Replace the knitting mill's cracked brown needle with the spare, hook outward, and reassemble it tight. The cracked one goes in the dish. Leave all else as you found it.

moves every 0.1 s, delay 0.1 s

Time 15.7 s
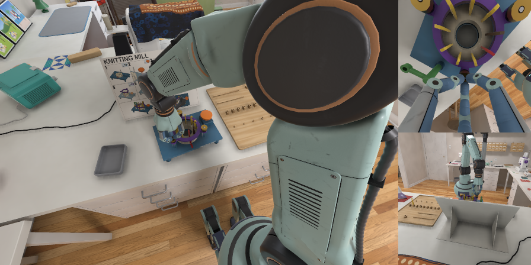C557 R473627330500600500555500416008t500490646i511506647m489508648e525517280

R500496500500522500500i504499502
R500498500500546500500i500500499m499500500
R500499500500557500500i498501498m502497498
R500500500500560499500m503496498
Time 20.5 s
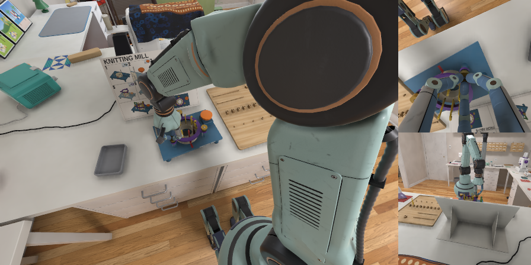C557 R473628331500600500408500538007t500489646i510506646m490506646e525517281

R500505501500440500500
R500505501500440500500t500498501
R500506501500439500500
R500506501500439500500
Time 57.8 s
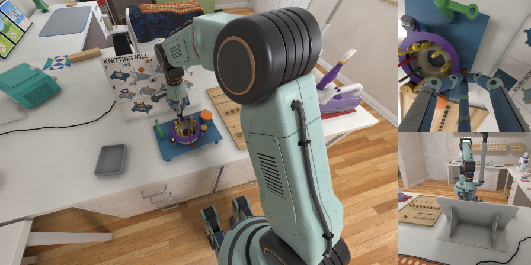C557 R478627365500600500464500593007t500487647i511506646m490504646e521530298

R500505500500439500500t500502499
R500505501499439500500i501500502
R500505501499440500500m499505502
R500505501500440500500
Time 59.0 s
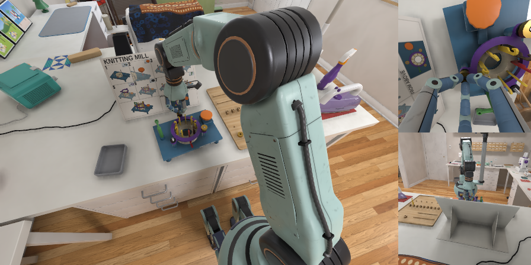C557 R478627365500600500492500400008t500488647i509508647m490507647e521530298

R500500500500464500500
R500496500500490500500i504497501
R500496501500522500500m499500501
R500498500500546500500i499500500m501499500
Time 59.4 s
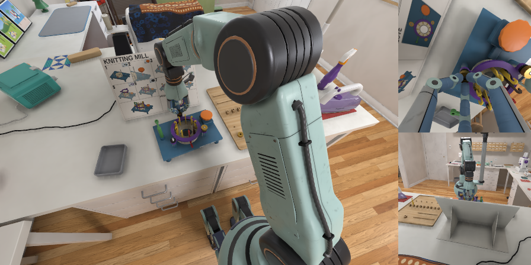C557 R478626365500600500519500402010t500488647i513505647m488508648e521530298

R500500500500557500500i498501499m502498499
R500500500500560500500
R500500500500560499500
R500500500500559499500
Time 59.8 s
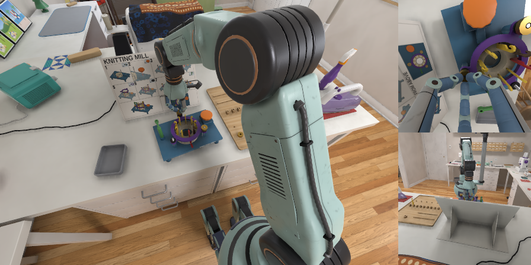C557 R478626365500600500446500416008t500488647i511505647m489506647e521530298

R500500500500559500500
R500500500500559500500
R500500500499559500500
R500500500499559500500
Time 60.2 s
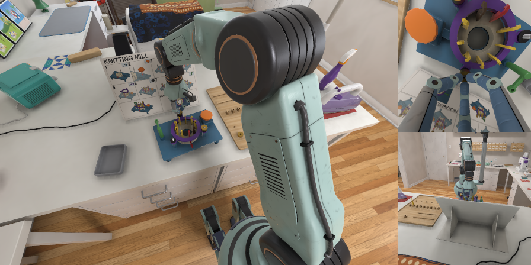C557 R478626365500600500401500489008t500488647i510505646m490506647e521530298

R500500500500559500500
R500500500500559499500
R500500500500559499500
R500500500500559500500
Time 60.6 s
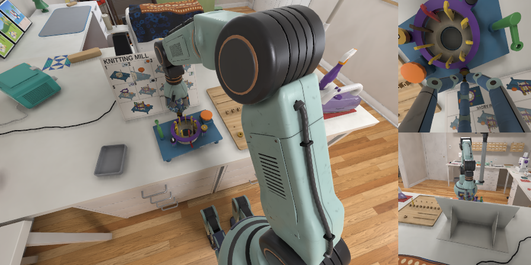C557 R478626365500600500430500571008t500488647i510506646m490506647e521530298

R500500500500559500500
R500500500500560500500
R500500500500560500500
R500500500500559500500
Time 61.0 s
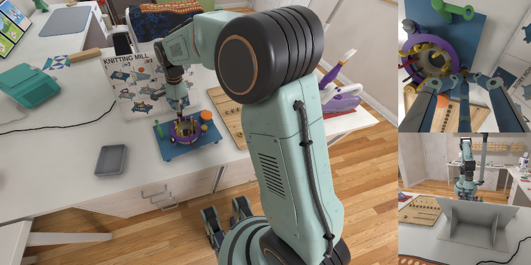C557 R478626365500600500522500597008t500488647i510506646m490506647e521530298

R500500500500559500500
R500500500499559500500
R500500500499560500500
R500501500500555499500
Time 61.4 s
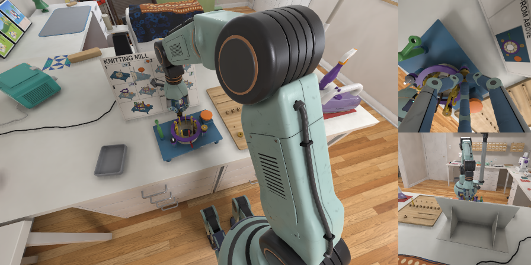C557 R478626365500600500585501553008t500488647i510506646m490506647e521530298

R500505500500534499500
R500509500500509500500
R500507500500477500500
R500505500500453500500
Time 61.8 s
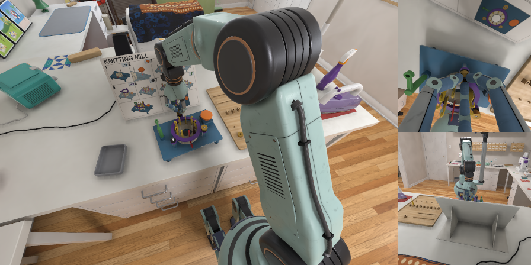C557 R478627365500600500598500521008t500488647i510506646m490506647e521530298

R500505500500442500500
R500505500500440500500i500501500
R501505500500439500500
R501505500500439501500
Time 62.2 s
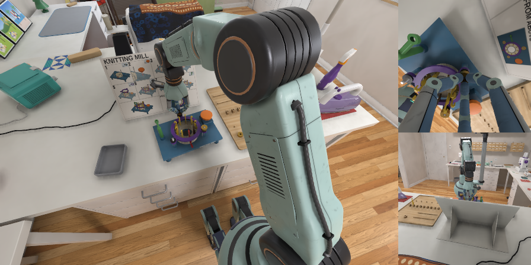C557 R477627365500600500549500587008t500488647i510506646m490506646e521530298

R501505501500440501500
R500505501500439500500
R500505501500439500500
R500505501500439500500
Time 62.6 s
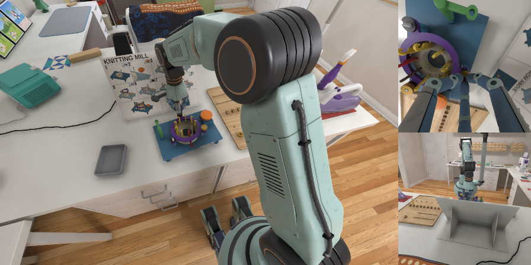C557 R478627365500600500453500588007t500488647i510506646m490506646e521530299

R501505501501440500500
R501505501501439501500m499500501
R500505501500439501500i500499500m498500501
R500505501500440500500
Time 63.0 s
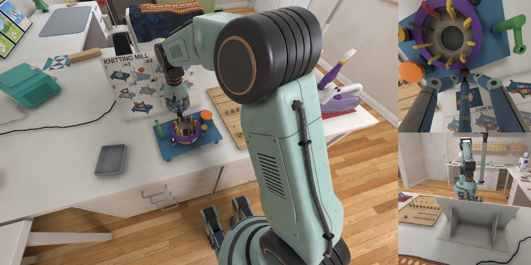C557 R478627365500600500404500529007t500488646i510507646m491506646e521530298

R500505501500439500500m498499501
R500505501500439500500
R499505501500439501500
R499505500500439501500t500498501m497500501
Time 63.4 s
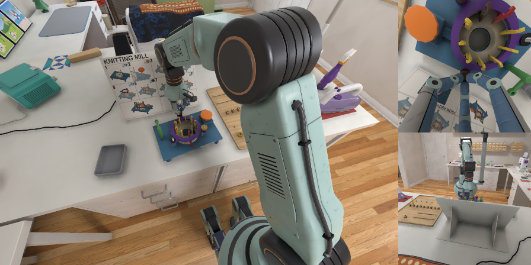C557 R478627365500600500424500435006t500489646i510506646m491506646e521530298

R500505500500439500500i501500501
R500505500500439500500
R499505500500439500500
R499504500500444500500
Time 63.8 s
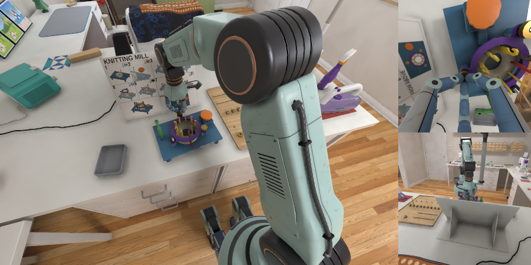C557 R478627365500600500504500400006t500489646i509506646m490505646e521530298

R500500500500464500500
R500496500t500497501i502501501m498502501
R500495500t500498501
Rt500501500i500501500m501500500
